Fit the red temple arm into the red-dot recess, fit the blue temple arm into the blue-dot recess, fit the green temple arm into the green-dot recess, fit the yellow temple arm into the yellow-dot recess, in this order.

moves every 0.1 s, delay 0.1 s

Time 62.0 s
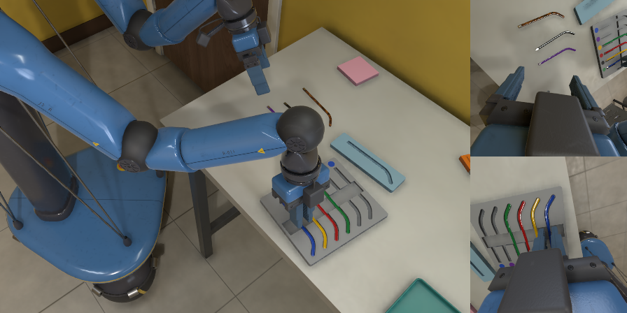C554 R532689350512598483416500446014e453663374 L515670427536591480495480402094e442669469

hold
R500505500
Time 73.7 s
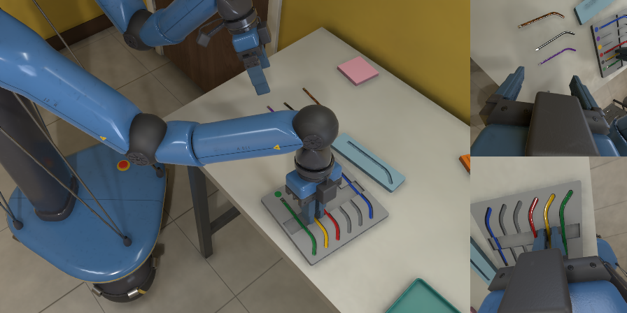C554 R539693354511598483416500446014e457660376 L515670428536591480495480402094e442669469

R500500500500500500486
hold
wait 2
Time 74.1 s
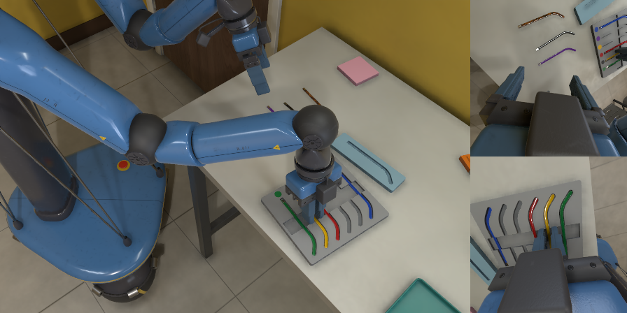C554 R539693354511598483416500446014e457660376 L515670428536591480495480402094e442669469

hold
hold
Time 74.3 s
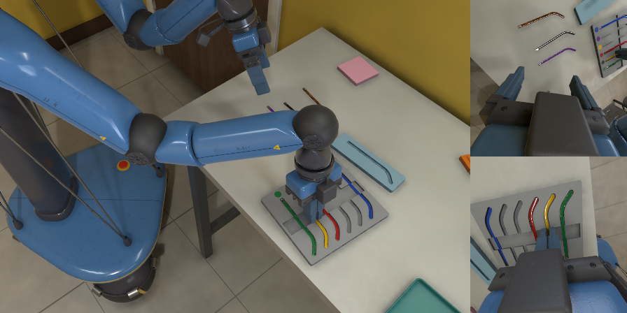C554 R539693354511598483416500446005e457660376 L515670428536591480495480402094e442669469

R500499500
R500493500
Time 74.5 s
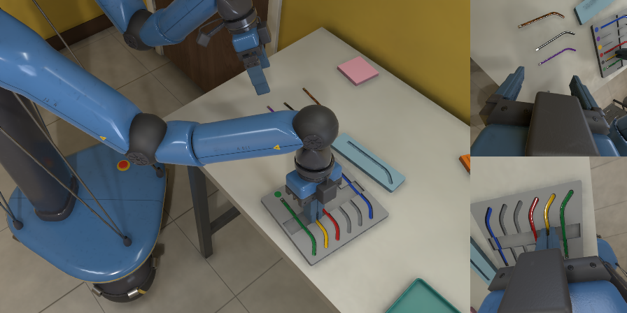C554 R539693354511598483416500446005e457660376 L515670428536591480495480402094e442669469

R501488501
R506488504
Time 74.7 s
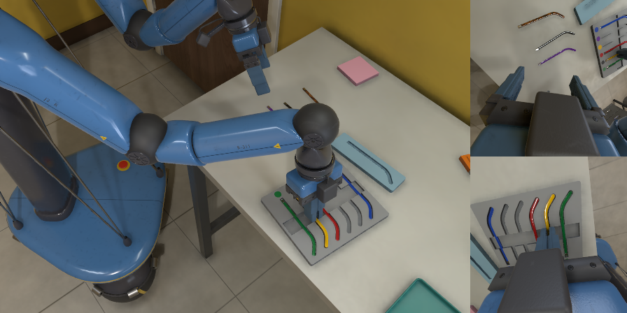C554 R539692354511598483416500446005e457659376 L515670428536591480495480402094e442669469

R512490508
R519494512
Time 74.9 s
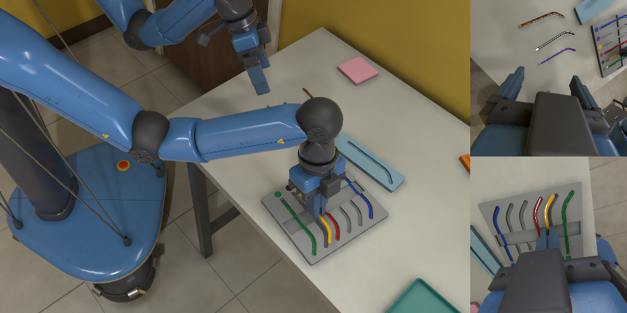C554 R541689355511598483416500446005e459658376 L515670427536591480495480402094e442669469

R523498515
R521502514
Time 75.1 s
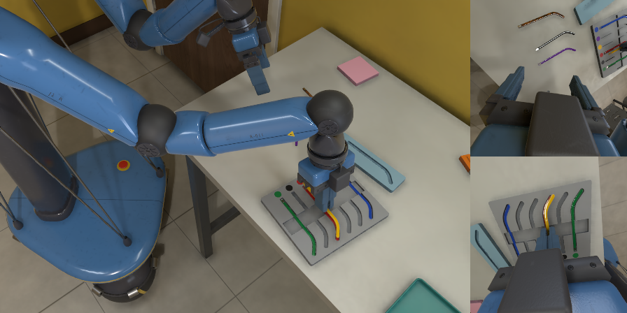C554 R545688358511598483416499446005e462654377 L515670428536591480495480402094e442669469

R515504510
R508503505
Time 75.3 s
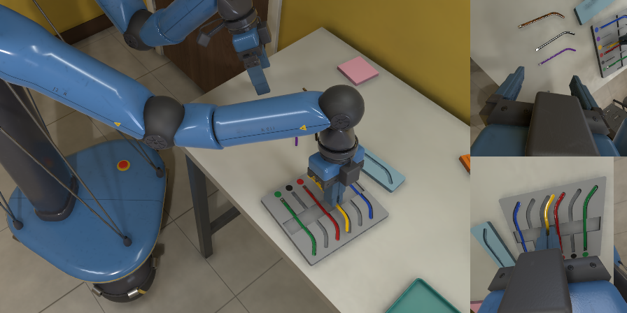C554 R550689361510598483416499446005e465651379 L515670428536591480495480402094e442669469

hold
hold
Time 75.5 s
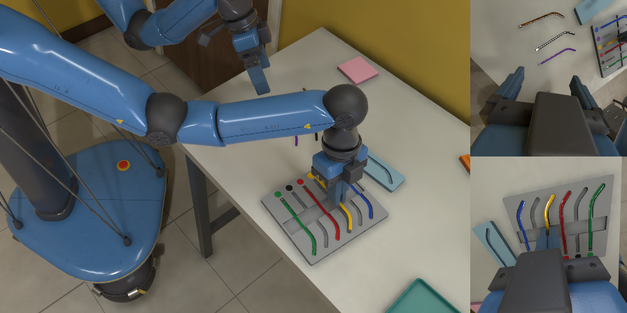C554 R551689362511598483416500446005e467649380 L515670428536591480495480402094e442669469

hold
hold
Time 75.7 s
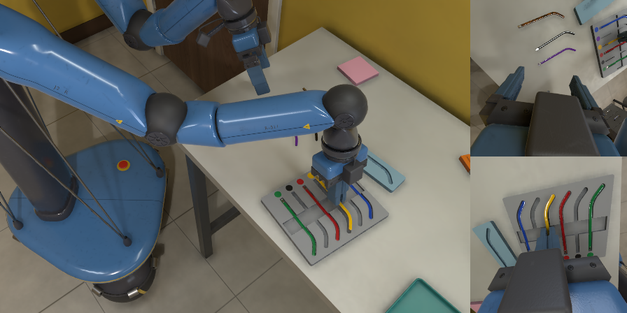C554 R551689362511598483416500446005e467649380 L515670427536591480495480402094e442669469

R499504500
R499508499
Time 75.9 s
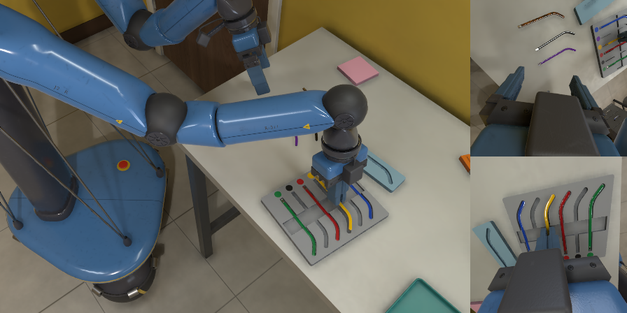C554 R551689362511598483416500446005e467649380 L515670428536591480495480402094e442669469

R500509499
R500506500
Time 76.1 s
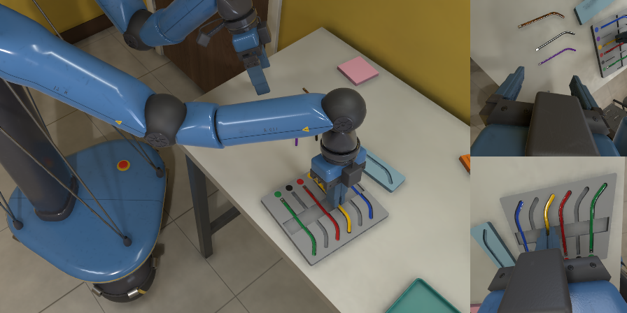C554 R551691361511598483416500446005e466650379 L515670428536591480495480402094e442669469

hold
R500501500
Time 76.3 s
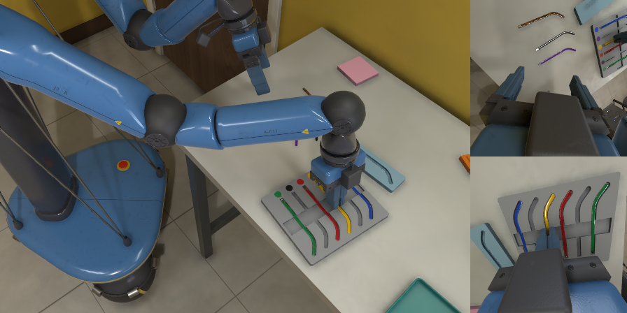C554 R551693361511598483416500446005e466650379 L515670428536591480495480402094e442669469

hold
hold
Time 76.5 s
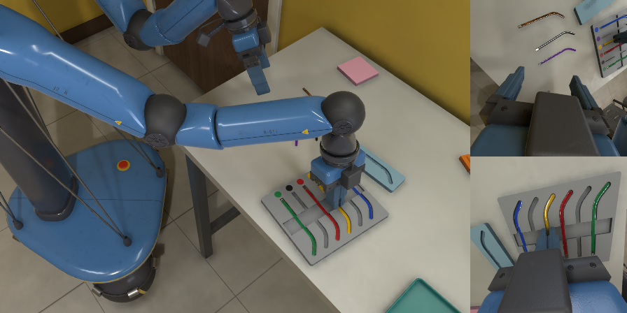C554 R551693361511598483416500446005e466650379 L515670428536591480495480402094e442669469

R500500500500500500510
R500500500500500500509
hold
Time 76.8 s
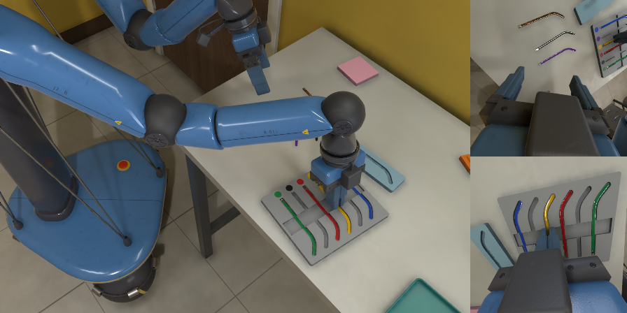C554 R551693361511598483416500446005e466650379 L515670428536591480495480402094e442669469

hold
hold
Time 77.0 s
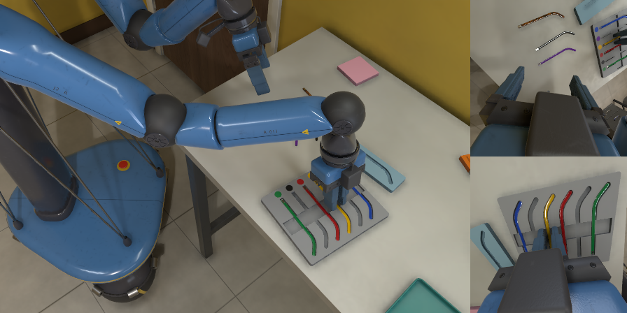C554 R551693361511598483416500446014e466650379 L515670428536591480495480402094e442669469

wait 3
R499499500
R499496500e499497500 L500496500e500497500
R500489500e500489500 L500489500e500489500
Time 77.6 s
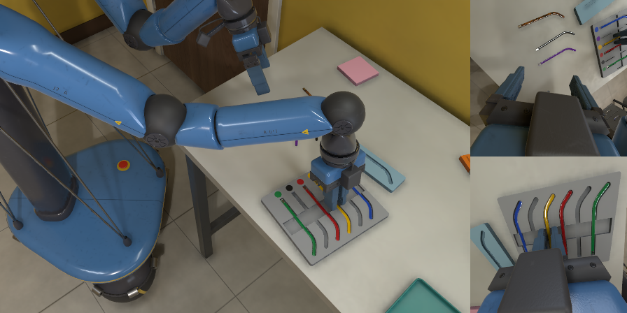C554 R551693361511598483416500446014e466650379 L515670428536591480495480402094e442669469

R500481500e500482500 L500481500e500482500
R499475501e500479500 L499475500e501478499
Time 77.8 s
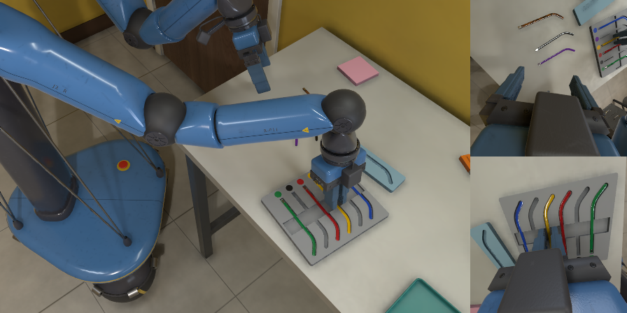C554 R551692361511598483416500446014e466648379 L516669428536591480495480402094e442667469

R499473501e501478500 L499473500e502477499
R500476500e501479500 L499476500e501478499
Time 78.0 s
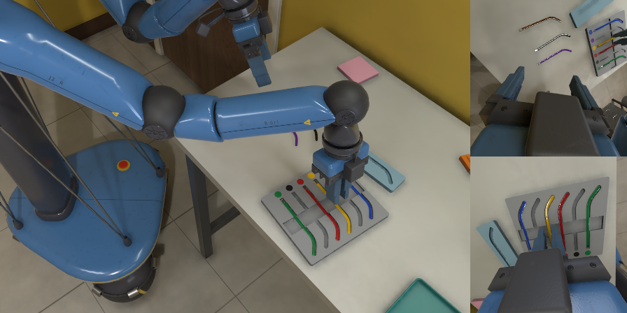C554 R551685362511598483416500446014e466643379 L516662427536591480495480402094e442662468

R501479499e500480500 L500480500e500480500
R500481500e500481500 L500482500e499481500
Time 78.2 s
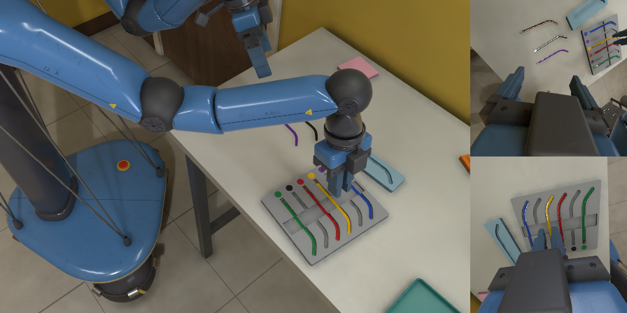C554 R551679362511598483416500446014e466638380 L515656427536591480495480402094e442657468

R500481500e500481500 L500482500e499481501
R500483500e499481500 L499483500e498482501
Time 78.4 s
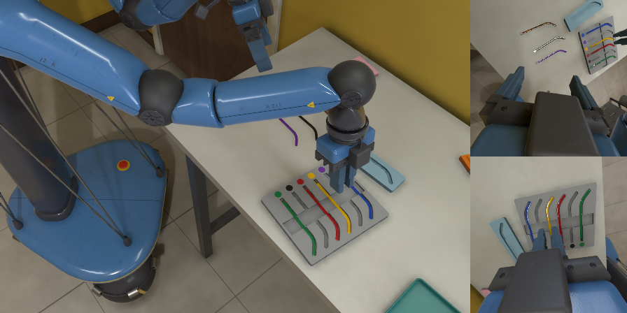C554 R551675361511598483416500446014e466634379 L516652427536591480495480402094e442652468

R500489500e499484500 L499489501e497485502
L500496500
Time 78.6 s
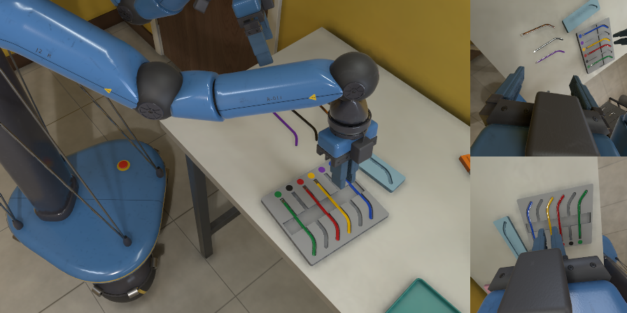C554 R551671361511598483416500446014e466629379 L515648427536591480495480402094e442648468

hold
hold
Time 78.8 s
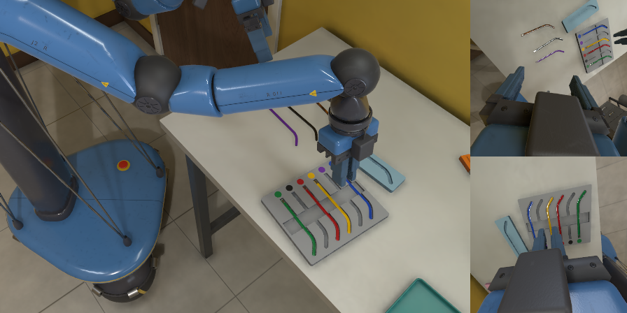C554 R551670362511598483416500446014e466627379 L515648428536591480495480402094e441646469

hold
hold
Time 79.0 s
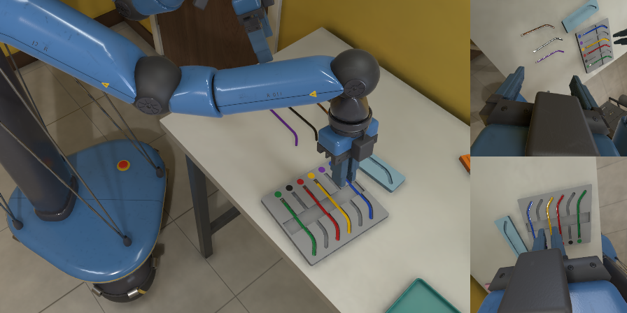C554 R551671362511598483416500446014e466628380 L515648427536591480495480402094e442647469

hold
hold
